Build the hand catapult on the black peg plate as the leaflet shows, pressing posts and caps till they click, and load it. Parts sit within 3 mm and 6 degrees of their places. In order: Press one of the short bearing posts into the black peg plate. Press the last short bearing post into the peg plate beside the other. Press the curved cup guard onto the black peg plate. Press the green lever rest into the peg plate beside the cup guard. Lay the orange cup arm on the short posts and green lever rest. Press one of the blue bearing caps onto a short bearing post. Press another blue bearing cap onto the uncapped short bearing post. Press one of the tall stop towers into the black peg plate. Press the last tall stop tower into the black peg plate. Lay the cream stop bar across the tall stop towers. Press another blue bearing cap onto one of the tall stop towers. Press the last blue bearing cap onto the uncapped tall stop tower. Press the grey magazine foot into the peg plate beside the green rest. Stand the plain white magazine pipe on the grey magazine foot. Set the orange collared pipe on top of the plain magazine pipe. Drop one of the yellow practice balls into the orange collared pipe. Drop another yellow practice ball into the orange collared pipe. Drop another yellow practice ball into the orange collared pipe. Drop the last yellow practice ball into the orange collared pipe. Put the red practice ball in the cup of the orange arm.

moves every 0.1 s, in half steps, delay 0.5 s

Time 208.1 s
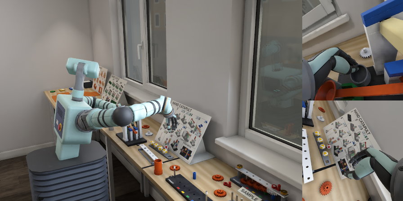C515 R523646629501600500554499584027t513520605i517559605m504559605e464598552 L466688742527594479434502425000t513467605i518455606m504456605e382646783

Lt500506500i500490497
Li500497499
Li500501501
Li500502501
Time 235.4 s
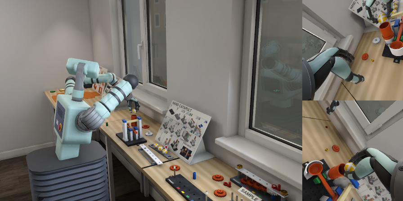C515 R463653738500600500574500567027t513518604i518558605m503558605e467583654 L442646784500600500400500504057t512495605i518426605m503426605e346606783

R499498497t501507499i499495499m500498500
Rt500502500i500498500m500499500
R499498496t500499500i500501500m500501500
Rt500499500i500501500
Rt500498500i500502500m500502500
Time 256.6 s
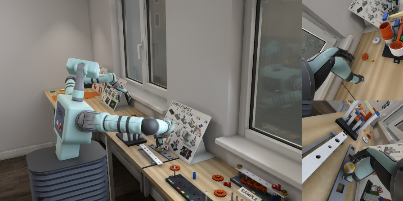C515 R507693671500600500468500595045t512511604i518568606m503568605e492624586 L442646784500600500400500504057t512495605i518426605m503426605e346606783

R499498497t500504500i500494500m500495500
Rt500504500i500494500m500495500
Rt500504500i500494500m500495500
R498492499t500499500i500499500m500495500
R498468499t500504499i500497499m500499499
R495440502t501509498i500495498m500499499
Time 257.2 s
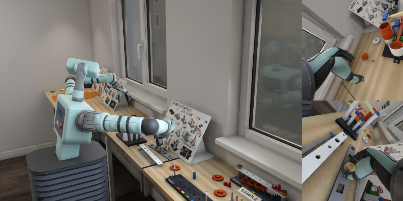C515 R507693671500600500468500595033t513517605i517563606m503562605e492624586 L442646784500600500400500504057t512495605i518426605m503426605e346606783

R487420514500502500500t501512498i500494499m500499499e500454506
R479408529499504502500i500494499
R470412543499506502500m500497499
R463420553500510500500i500493498
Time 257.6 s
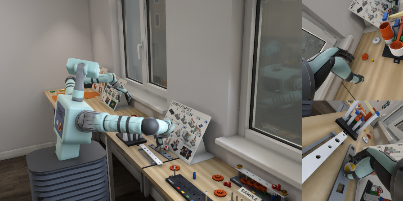C515 R507692671500600500468500595029t513517605i517559606m503558606e492622585 L443646784500600500400500504057t512495605i518426605m503426605e346606783

R458430561500510500500
R454438566500510500500
R452444572500512500500e500454566
R448450575502512501500
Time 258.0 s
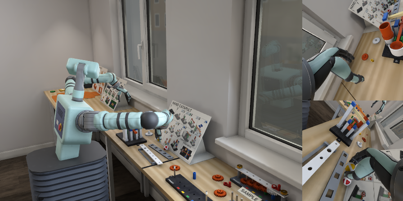C515 R504674676500600500470500595027t513519604i518559606m503559605e492612587 L442645784500600500400500504057t512495605i518426605m503426605e346606783

R446458577502512501500
R446464577500514500500
R445468578501514498500
R445474580503512499500e476464587
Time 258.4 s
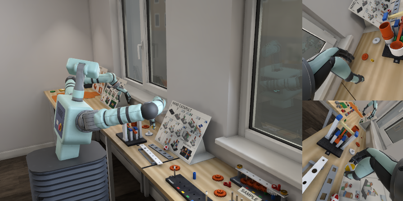C515 R494660690500600499478501598027t513519605i518559605m503559605e492602599 L442646784500600500400500504057t512495605i518426605m503426605e346606783

R444480582502514501500
R445486580502514501500
R449496573503512499500
R457504563503510499500
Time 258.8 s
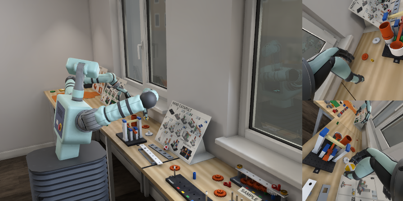C515 R482651708500600499488501599027t513519605i518558605m503559605e490593616 L442646784500600500400500504057t512495605i518426605m503426605e346606783

R466514550503508499500
R476524534503506499500
R486532516502504501500e487510531
R494532504e494510517
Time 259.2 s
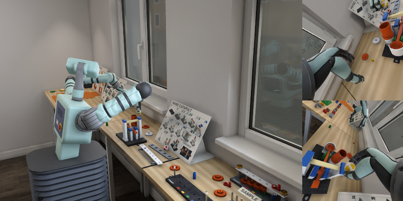C515 R470648727499600499498501600027t513519605i518558605m503559605e482587635 L442646784500600500400500504057t512495605i518426605m503426605e346606783

R498518499e502512507
R499504497 Le503508503
hold
hold
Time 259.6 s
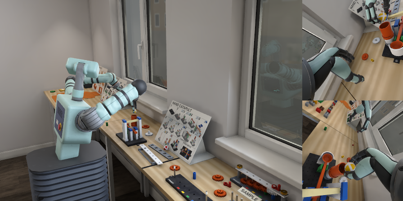C515 R463653737500600499504501600027t513519605i518558605m503559605e477587645 L442646784500600500400500504057t512495605i518426605m503426605e346606783

hold
hold
R499496496
R500496494
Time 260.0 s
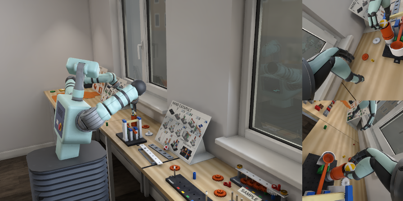C515 R463657738499600500504500600027t513519605i518558605m503559605e477589646 L442646784500600500400500504057t512495605i518426605m503426605e346606783

R499498496
hold
hold
hold
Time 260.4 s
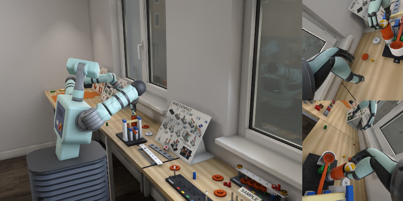C515 R463656738499600500504500600027t513519605i518558605m503559605e477589646 L442646784500600500400500504057t512495605i518426605m503426605e346606783

Rt500505499i499497499m500498499
R499498497t499500500i500499500m500499500
Rt500499500i500501500m500501500
Rt500498500i500502500m500502500
R499498496t500498500i500503500m500503500
Rt500497500i500503500m500503500
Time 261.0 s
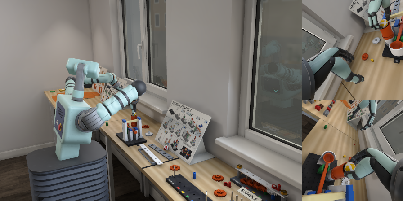C515 R463657738499600500504500600027t513519605i518558605m503559605e478589646 L442646784500600500400500504057t512495605i518426605m503426605e346606783

Rt500494500i500507500m500507500
R499492496
R506474489501498498500m500505500
R514456479501494498500
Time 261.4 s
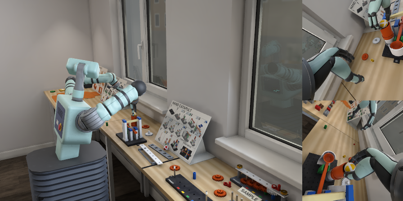C515 R463657738499600500504500600031t512516605i518560605m503560605e478589646 L442646784500600500400500504057t512495605i518426605m503426605e346606783

R533458454500488500500
R553470432499482502500
R566486419499478502500
R567498415500476500500e541540417
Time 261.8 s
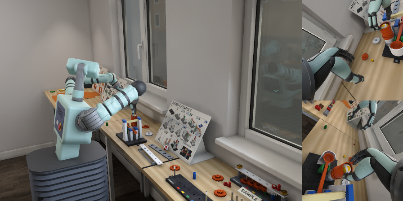C515 R463656737500600500504500600043t512511605i518567605m503567605e478588644 L442646784500600500400500504057t512495605i518426605m503426605e346606783

R567506415500476500500e534544421
R565512417498476499500e527548427
R567520417498476499500e520548435
R567526417497476501500
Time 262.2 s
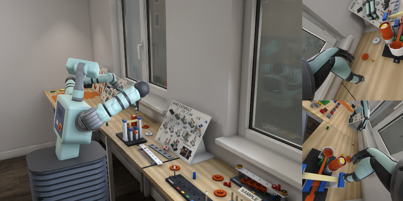C515 R472648727500600500493500600045t512510605i518568605m503568605e487592629 L442646784500600500400500504057t512495605i518426605m503426605e346606783

R564532419499476502500
R564538420500478500500
R562544424498478499500
R557552427498478499500
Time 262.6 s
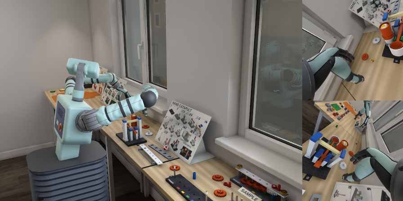C515 R488651708501600500475500597045t512510605i518568605m503568605e493601611 L442646784500600500400500504057t512495605i518426605m503426605e346606783

R550562435500482500500e502542477
R543568443500486500500e502540488
R532570458498488499500e503540499
R520568473498492499500
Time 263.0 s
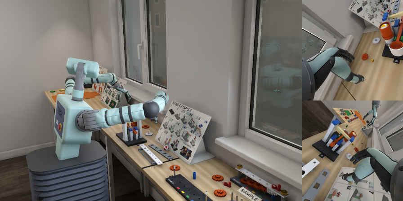C515 R502659691500600501458500591045t512510605i518568605m503568605e494612600 L442646784500600500400500504057t512495605i518426605m503426605e346606783

R509558486
R502542494
R499520497
hold
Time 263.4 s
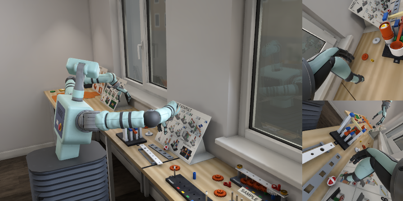C515 R514673678500600501446499584045t512510605i518568605m503568605e495621596 L443645784500600500400500504057t512495605i518426605m503426605e346606783

hold
hold
hold
R498498499
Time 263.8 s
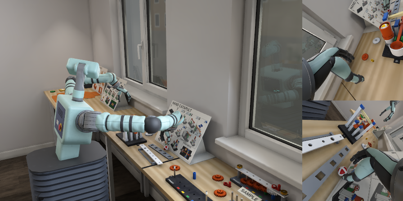C515 R516685675500600500444500583045t512510605i518568605m503568605e495626596 L443645784500600500400500504057t512495605i518426605m503426605e346606783

hold
hold
R498496499
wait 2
R501506498
R503516499
R503524499
R501528498
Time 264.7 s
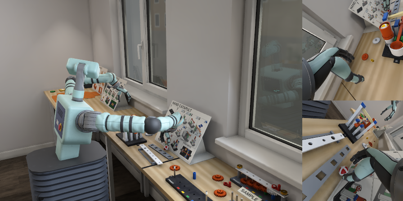C515 R516685676500600500445500583045t512510605i518568605m503568605e495626596 L442646784500600500400500504057t512495605i518426605m503426605e346606783

R499524497
R498514499
R498506499
hold
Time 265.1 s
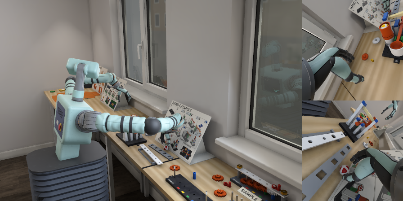C515 R516689676500600500444500583045t512510605i518568605m503568605e495629597 L442646784500600500400500504057t512495605i518426605m503426605e346606783

hold
hold
R499498497t500506500i500495500m500495500
hold
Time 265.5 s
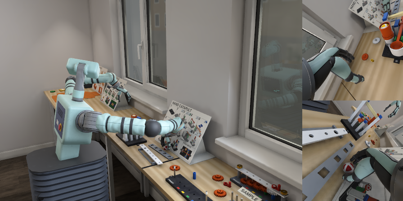C515 R516693676500600500445500583045t512510605i518568605m503568605e495631598 L442646784500600500400500504057t512495605i518426605m503426605e346606783

Rt500506500i500495500
Rt500505500i500495500m500495500
Rt500504500i500495500m500495500
Rt500504500i500495500m500495500
Rt500500499i499500500m500495500
R499492497i500501500m500495500
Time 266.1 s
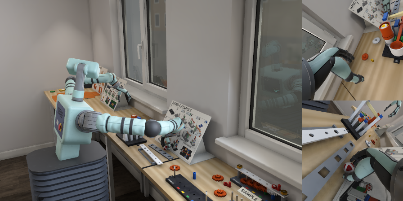C515 R516694676500600500445500583036t512515605i518564605m503564605e495631598 L442646784500600500400500504057t512495605i518426605m503426605e346606783

R499466497t500504500i500498500m501500500
R498436499t501509499i500495499m501500499e501464498
R496412499e501452498
R489400501t500506499i500497499e499448496
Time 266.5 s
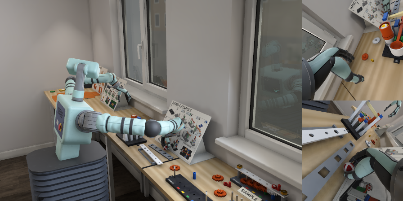C515 R516694676500600500445500583029t512518605i518560605m503559605e495631598 L442646784500600500400500504057t512495605i518426605m503426605e346606783

R468404508500502500500t500506499i500496499m500498499
R444416514500504500500i500495499m500497499
R426430523499506502500t501508498
R414444529499508502500t501509498i499494499
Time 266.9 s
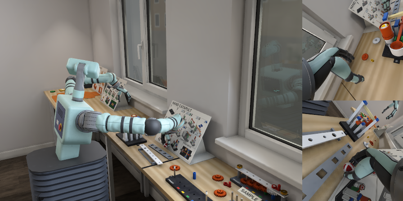C515 R516684676500600500445500583028t513519605i518559605m504559605e495624596 L443645784500600500400500504057t512495605i518426605m503426605e346606783

R407454536501508503500t501510498i499493499m500497499
R408464540501508503500e498466518
R408470544502510501500
R408474551502510501500
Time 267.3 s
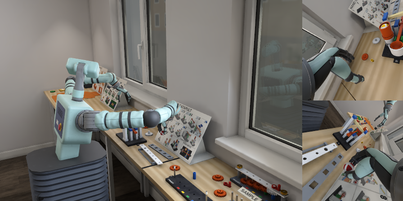C515 R508664679501600500447501585028t512519605i518559605m504559605e494613593 L442646784500600500400500504057t512495605i518426605m503426605e346606783

R411478556499510502500
R415484562500510500500
R419488567502510501500e491468580
R424494573502512501500e485466586
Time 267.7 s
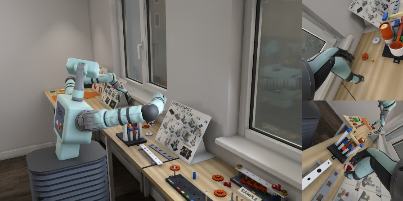C515 R487656687500600500452501588027t513519604i517559605m504559605e493605597 L442646784500600500400500504057t512495605i518426605m503426605e346606783

R434500581502512501500e480474595
R441506585502512501500
R450514589503512499500
R460520592503512499500
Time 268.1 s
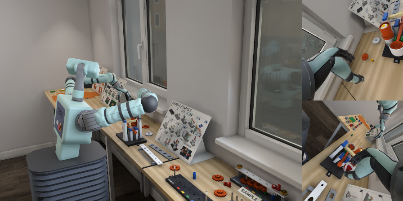C515 R468652701500600499460501592027t513519604i517559605m504559605e492597612 L442646784500600500400500504057t512495605i518426605m503426605e346606783

R471530589502512501500
R480538582504510499500
R488546566504508499500
R494550547503506499500
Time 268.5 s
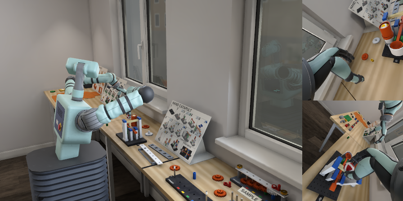C515 R454653719500600499468501595027t513519604i517559605m504559605e485592633 L442646784500600500400500504057t512495605i518426605m503426605e346606783

R498548525503504499500
R499540508e493524519
R499526502
R500514500
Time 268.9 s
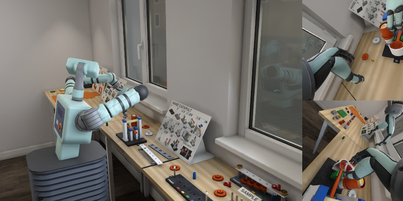C515 R448661739500600499476501597027t513519604i517559605m504559605e478598651 L442646784500600500400500504057t512495605i518426605m503426605e346606783

R501508498
R499504496
R499500496
R499498497
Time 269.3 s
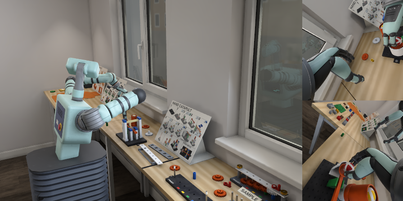C515 R447671744500600500478500598027t513519604i517559605m504559605e476603656 L442646784500600500400500504057t512495605i518426605m503426605e346606783

R499498497
hold
hold
hold
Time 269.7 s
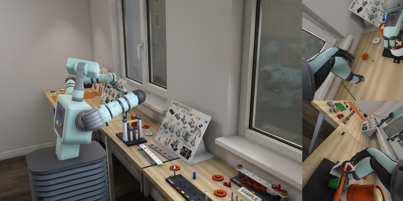C515 R447673744500600500478500598027t513519604i517559605m504559605e476604656 L442646784500600500400500504057t512495605i518426605m503426605e346606783

hold
hold
R499496496
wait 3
R499498497t500505499i500497499m500499500
R499500497t501500500i500499500m500499500
Rt500499500i500501500m500501500
Rt500498500i500502500m500502500
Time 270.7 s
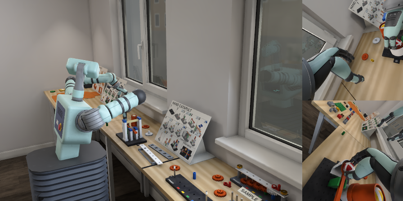C515 R447673744500600500478500598027t513519604i517559605m504559605e477604656 L442646784500600500400500504057t512495605i518426605m503426605e346606783

Rt500498500i500502500m500503500
Rt500497500i500503500m500503500
Rt500496500i500505500m500505500
R499492497i500504500
R499468497
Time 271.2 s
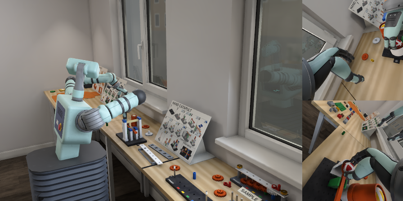C515 R447674744500600500478500598030t513517605i518561606m504560605e477605656 L442646784500600500400500504057t512495605i518426605m503426605e346606783

R499442496
R505428485500502500500
R514422473500504500500
R529432453500506500500e517456451
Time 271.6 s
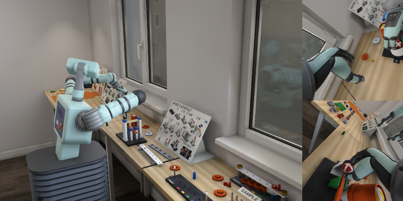C515 R447673744500600500478500598038t513514605i518564606m503564605e477604656 L442646784500600500400500504057t512495605i518426605m503426605e346606783

R543448432500510500500
R551460420499512502500
R554466417497512501500
R554472417498512499500
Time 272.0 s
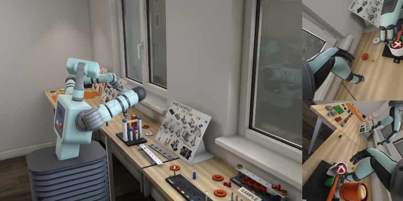C515 R449659742500600500480500598040t513513604i518566606m503565605e478597651 L442646784500600500400500504057t512495605i518426605m503426605e346606783

R554478417498512499500
R555480415497512501500e514490412
R555482413497512501500e507490413
R557484414498514499500e505500413
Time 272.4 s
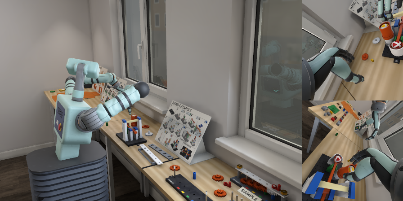C515 R460649726500600501488499599040t513513604i518566606m503565605e484588633 L442646784500600500400500504057t512495605i518426605m503426605e346606783

R557486414498514499500e502506410
R555488413497512501500e497510412
R555488413497512501500e492512415
R557490414498514499500e487514421
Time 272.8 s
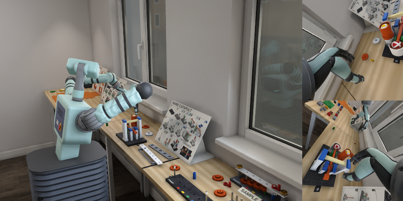C515 R472645708500600501497499600040t513513604i518566606m503565605e487585613 L442646784500600500400500504057t512495605i518426605m503426605e346606783

R557492414498514499500e482514424
R557494414498512499500
R557496416500512500500
R553498419500512500500
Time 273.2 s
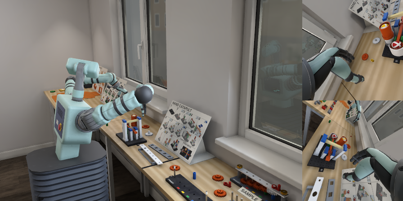C515 R485642689500600500507500600040t513513604i518566606m503565605e486587593 L442646784500600500400500504057t512495605i518426605m503426605e346606783

R549500426498512499500
R539502437497510501500
R530506451498506499500
R519514471498504499500
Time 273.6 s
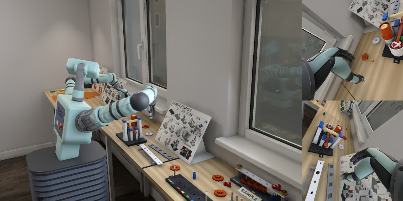C515 R498641671500600501517499599040t513513604i518566606m503565605e481591575 L442645784500600500400500504057t512495605i518426605m503426605e346606783

R509518486
R503512492500502500500
hold
R498498499
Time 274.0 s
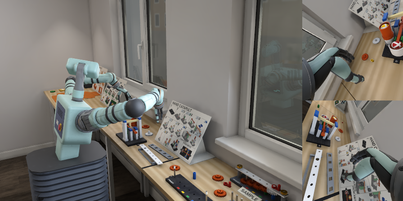C515 R507642657500600500524500597040t513513604i518566606m503565605e476594566 L442645784500600500400500504057t512495605i518426605m503426605e346606783

hold
hold
hold
hold
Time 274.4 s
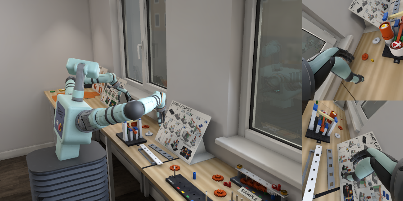C515 R509645655500600500525500597040t513513604i518566606m503565605e476596565 L443646784500600500400500504057t512495605i518426605m503426605e346606783

R498498499
hold
hold
hold
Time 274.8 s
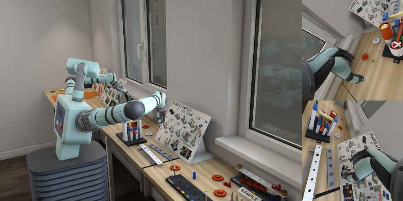C515 R509645655500600500525500597040t513513604i518566606m503565605e476596565 L442646784500600500400500504057t512495605i518426605m503426605e346606783

hold
hold
hold
hold
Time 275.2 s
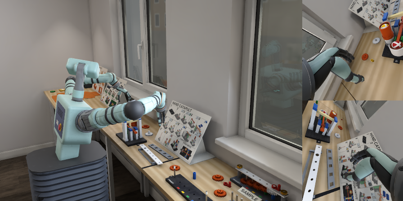C515 R509646655500600500525500597040t513513604i518566606m503565605e476596565 L442646784500600500400500504057t512495605i518426605m503426605e346606783

done
